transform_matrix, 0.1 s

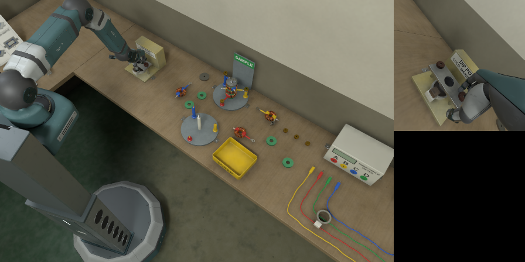R 663 -37 90, 1 0 -100, 100 -9 1, 30, tips 15 17 124, 15 81 126, 6 43 74. Base. Camera -321 -703 1279, 49 19 -85, 29 -95 -5
matrix: 0.091 0.996 0.007 0.663 0.996 -0.091 0.002 -0.037 0.003 0.007 -1.000 0.090; gripper: 0.030; thumb: 0.015 0.017 0.124; index: 0.015 0.081 0.126; middle: 0.006 0.043 0.074
base: 0.000 0.000 0.000

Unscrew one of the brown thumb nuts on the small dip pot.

matrix: 0.090 0.996 0.003 0.650 0.996 -0.090 0.000 -0.037 0.000 0.003 -1.000 0.089; gripper: 0.026; thumb: 0.015 0.018 0.124; index: 0.016 0.074 0.125; middle: 0.006 0.044 0.073
